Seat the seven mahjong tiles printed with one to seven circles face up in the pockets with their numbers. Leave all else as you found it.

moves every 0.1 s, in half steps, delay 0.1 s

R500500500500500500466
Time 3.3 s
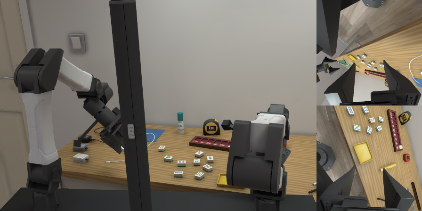C518 R558636503493581558566460564075 L464635534566575494454546576075

R498494504500494498500
R493486509501486494500
R486476517505474489500
R481464524510462483500
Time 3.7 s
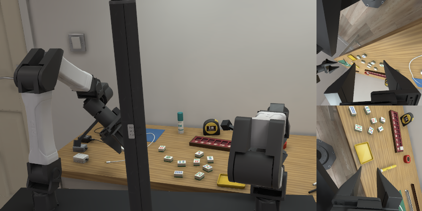C518 R557635504491582557559459569041 L464635534566575494454546576075

R477458530511452477500
R474456533513444475500
R472460537513440473500
R472462539515440472500
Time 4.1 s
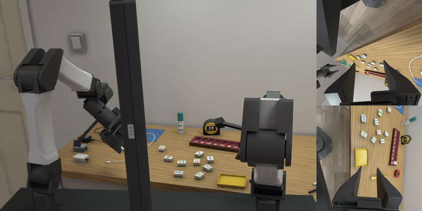C518 R552629508484581557526448581041 L464635534566575494454546576075

R471466541515438472500
R473470541515440472500
R473474543517440474500
R473476545519440474500
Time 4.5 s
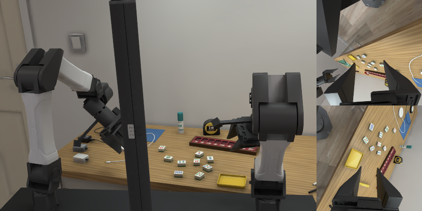C518 R547624515476580555482441579041 L464635534566575494454546576075

R472480549519440474500
R468484551521440474500
R466488553521440476500
R466492553521438476500
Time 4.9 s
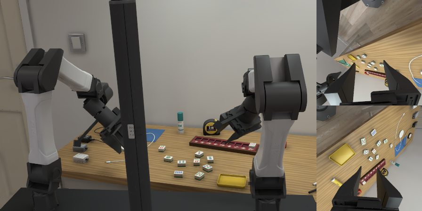C518 R542622523469579552444440558041 L464635534566575494454546576075

R466496557523438476500
R464500556525438477500
R459504558525440479500
R457508558525440479500
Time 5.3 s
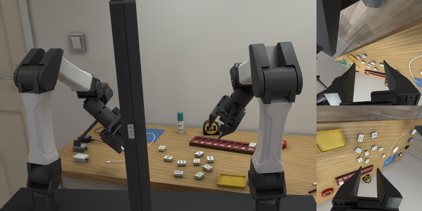C518 R535623532461578549419446522041 L464635534566575494454546576075

R453512559525440479500
R451514561526440481500
R445518560526440481500
R443524560526440481500
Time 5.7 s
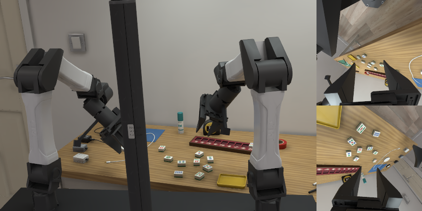C518 R527627542454577544411458481041 L464635534566575494454546576075

R437528559528438483500
R435530559528440483500
R431534557530440483500
R427536556530440485500
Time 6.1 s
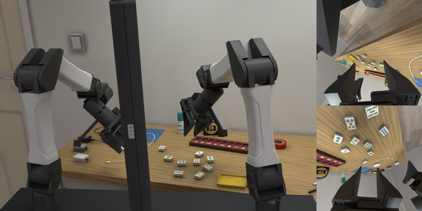C518 R516632552448577538422476442041 L464635534566575494454546576075

R426540552530440487500
R424540548530444487500
R434546537525452489500
R449550527519464492500
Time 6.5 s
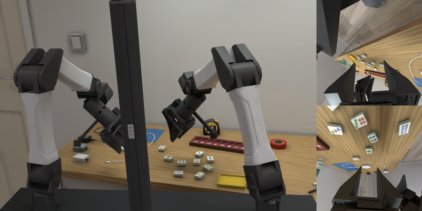C518 R504640561443575532447496415041 L464635534566575494454546576075

R470552513508480497500
R486548502
R492536497500496500500
R495526493
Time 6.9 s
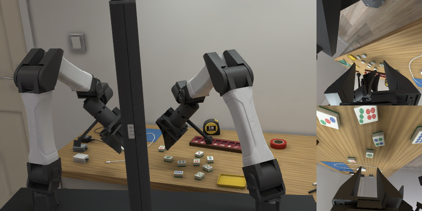C518 R501647562442575531453500412041 L464635534566575494454546576075

hold
hold
R504526496496498500500
R510534501496500500500
R506542503
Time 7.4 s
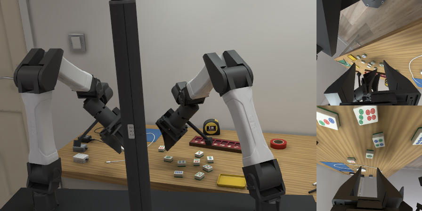C518 R502648562442576530453500412041 L464635534566575494454546576075

R503544506498498502493
R493544509
R485542508498500504500
R483536508
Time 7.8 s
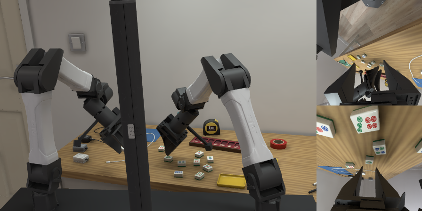C518 R501655563441576529454498411034 L464635534566575494454546576075

R485526508498500502466
hold
R487508505500498502500
hold
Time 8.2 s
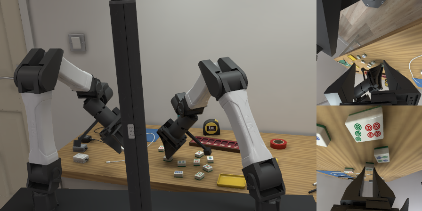C518 R500658564441576529453498412021 L464635534566575494454546576075

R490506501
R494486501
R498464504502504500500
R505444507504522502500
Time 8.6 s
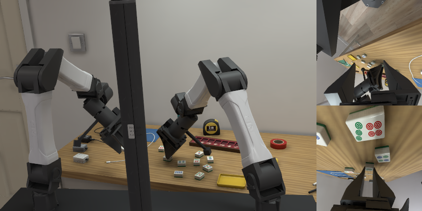C518 R500657565441576529453497412021 L464635534566575494454546576075

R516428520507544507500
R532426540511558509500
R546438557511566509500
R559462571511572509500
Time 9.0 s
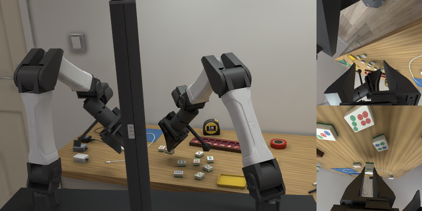C518 R504648569450573546430497429022 L464635534566575494454546576075

R568484574509572509500
R568494578509572511500
R566504578507572511500
R562512577507572509500
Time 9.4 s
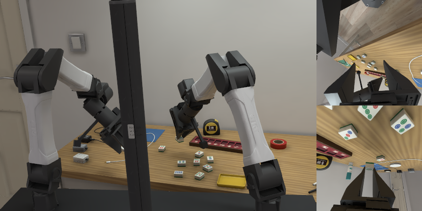C518 R516645582474568568405495469021 L464635534566575494454546576075

R562514573505572509500
R563514569505570509500
R563514565505568507500
R554520554506560505500
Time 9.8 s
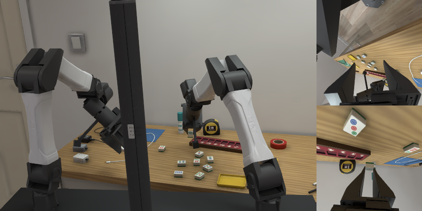C518 R527647595504565576402489515021 L464635534566575494454546576075

R544524543504550504500
R527530529502534504500
R516530516500522502500
R511524507
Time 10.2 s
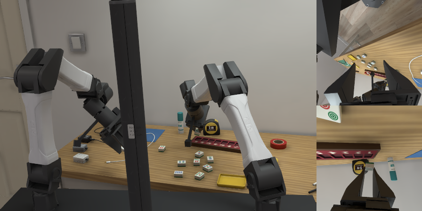C518 R533650602523563574410485541021 L464635534566575494454546576075

hold
hold
hold
R494498499504502500500
R486488498508502499500
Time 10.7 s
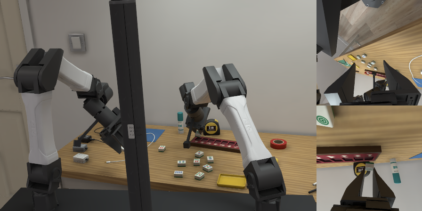C518 R533651603525563573411485543021 L464635534566575494454546576075

R492488497
R492488495
hold
hold
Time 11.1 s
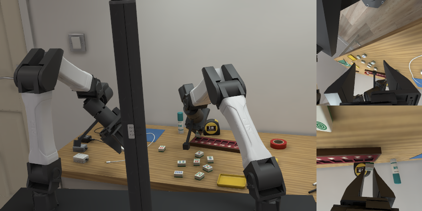C518 R532652602526562574411485543021 L464635534566575494454546576075

R492484499504500504500
R492490497501498506500
R493514489496498504500
R494528485492500501500
R497510494498502504500
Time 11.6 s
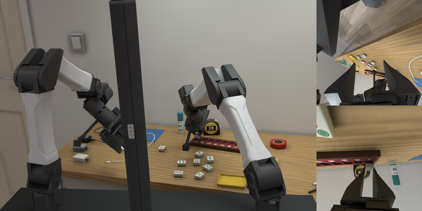C518 R532654601525564573411485543021 L464635534566575494454546576075

R494492499503500506500
hold
R495500491500498502500
R501512488492500497500
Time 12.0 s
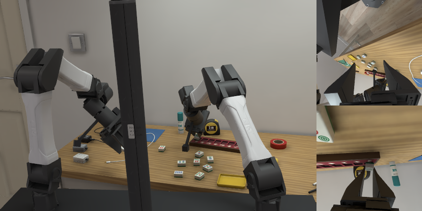C518 R532654601524564573411484543021 L464635534566575494454546576075

R504524486483500492500
R503528490475502489500
R499530494471502489500
R499534492469502489500
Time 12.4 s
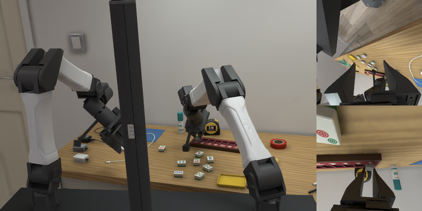C518 R532655600527569567411492545021 L464635534566575494454546576075

R499536490469502491500
R499536488479502494500
hold
hold
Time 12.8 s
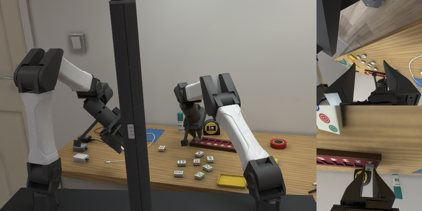C518 R532656601530576558411501546021 L464635534566575494454546576075

R500536486490500497510
R498536486490500497504
R499528488492500497500
R501492494496500500500
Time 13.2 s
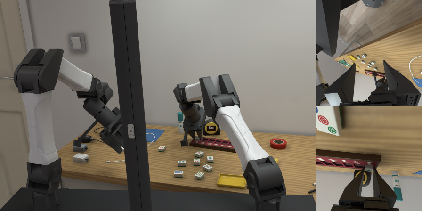C518 R532656601531576557411501546025 L464635534566575494454546576075

R497458494500498500500
R478436461502490502500
R468424422502480504516
R482430385500470504500
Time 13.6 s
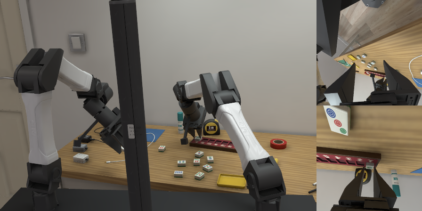C518 R530650593527577557409502541034 L464635534566575494454546576075

R508444376502464504500
R534468371500462504500
R540490372498462504500
R545512386496468504500
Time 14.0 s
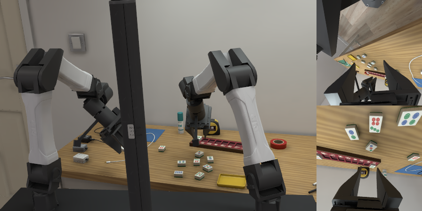C518 R534644569511578562402500518041 L464635534566575494454546576075

R541530406494474501500
R525544440492482501500
R511550471492488499500
R503532492
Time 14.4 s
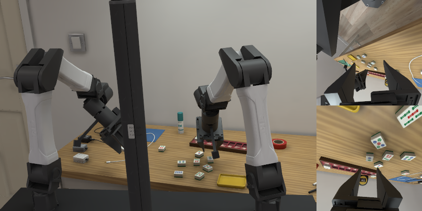C518 R539652556503582558400500505041 L464635534566575494454546576075

R502520498
hold
R505518492
hold
R505526494
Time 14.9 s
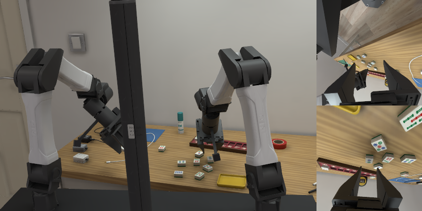C518 R539652556503581559400500505041 L464635534566575494454546576075

R504536496496498500493
R506542497
R506540499496500502500
R504532502
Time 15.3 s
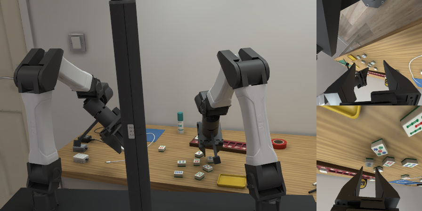C518 R539657556502581558400500504034 L464635534566575494454546576075

R501524506498500502466
hold
hold
hold
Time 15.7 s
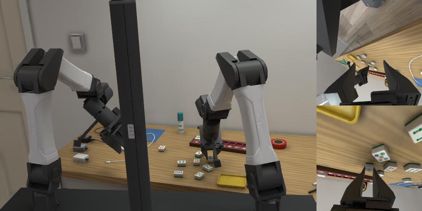C518 R539659557502582558400500504021 L464635534566575494454546576075

R502508504
R499484508502500500500
R498456514504502502500
R500422534512512503500
R503400565519524506500
R504422605521534506500
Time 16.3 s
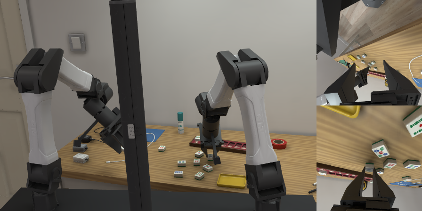C518 R539653560505581559400499509021 L464635534566575494454546576075

R504464631519538508500
R507504640517538508500
R512528626511538505500
R513536604508532503500
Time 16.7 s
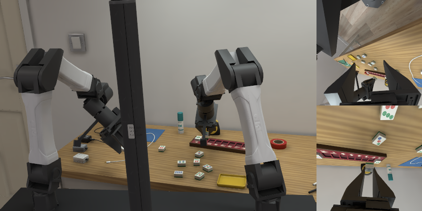C518 R539644585515572568405490531021 L464635534566575494454546576075

R511538584508526503500
R510536555508518503500
R510530533506512503500
R508520519506508503500
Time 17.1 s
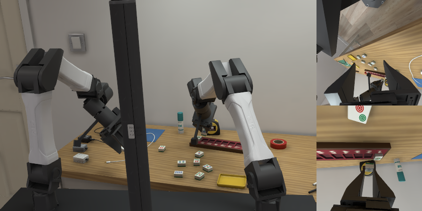C518 R539650599523568569411486543021 L464635534566575494454546576075

R508508515
hold
R507506509
R505504507
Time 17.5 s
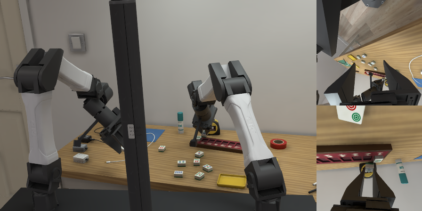C518 R539651600523568570411484544021 L464635534566575494454546576075

R502494500504502502500
R497488492504500504500
R500504486497500506500
R503518488494500503500
R496514496496500504500
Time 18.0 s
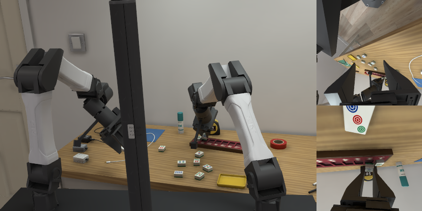C518 R539653597521570568411485544021 L464635534566575494454546576075

R496516496
R497510494
R501504494502502504500
R501502492
R499502490498500502500
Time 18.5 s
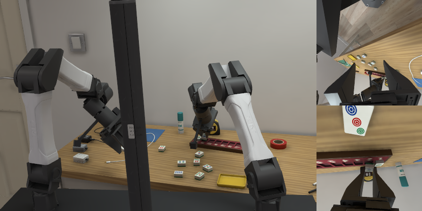C518 R539654597521570568412483544021 L464635534566575494454546576075

R503504492492500497500
R499518488485500492500
R501524492475502489500
R497528494471502489500
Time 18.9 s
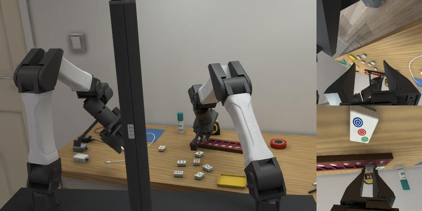C518 R539656595523573564411488545021 L464635534566575494454546576075

R497532492469502489500
R497536490469500489500
hold
R497532488486500496500
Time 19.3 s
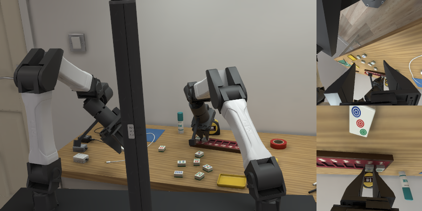C518 R538656596528581552411501547021 L464635534566575494454546576075

hold
hold
R498532486492500499510
R498532486490500499503
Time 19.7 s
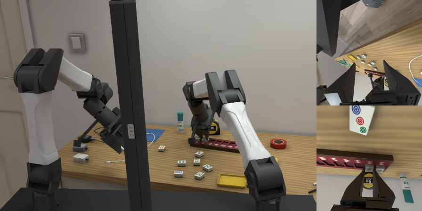C518 R538656596528581551412501547021 L464635534566575494454546576075

R497528488492500499500
R496492496496500500500
R495460493500500500500
R478440461500506502500
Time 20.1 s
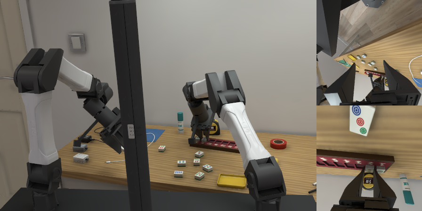C518 R539655596529581551412502547024 L464635534566575494454546576075

R462432421500514502517
R454434390498520504500
R454446386499524506500
R469478402499524506500
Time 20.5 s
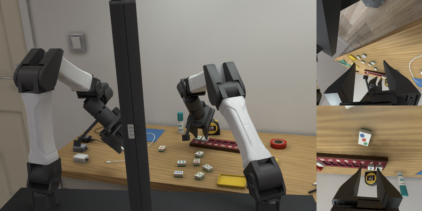C518 R532647581531583545416502554041 L464635534566575494454546576075

R482512424498522504500
R503544454494518501500
R516554480492512499500
R509538495496506500500
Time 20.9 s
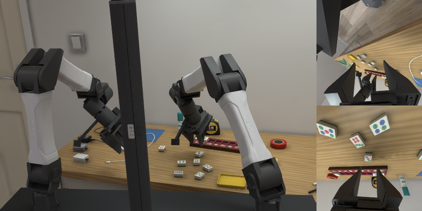C518 R530651568535586538424501565041 L464635534566575494454546576075

R506526499
hold
hold
R508530497
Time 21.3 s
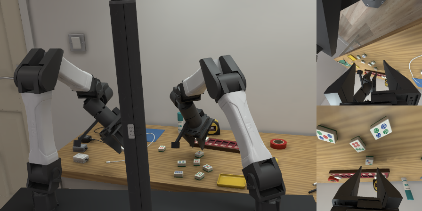C518 R530652569535586538425501566041 L464635534566575494454546576075

R510538499496502498493
R510544499
R510542501496500498500
R510538501
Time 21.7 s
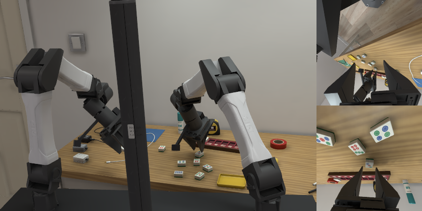C518 R530656569535586538425502566034 L464635534566575494454546576075

R510530499496500498466
R508524499
hold
hold
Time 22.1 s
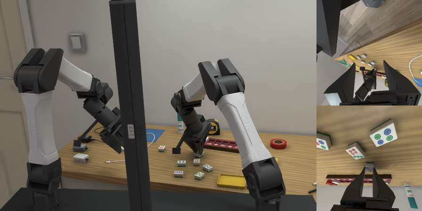C518 R531658570535586538425502566021 L464635534566575494454546576075

R508516497
R506496499498500500500
R506470505502498500500
R515432526510490503500
R528400557523482507500
R547412600533476508500
R559448623535474508500
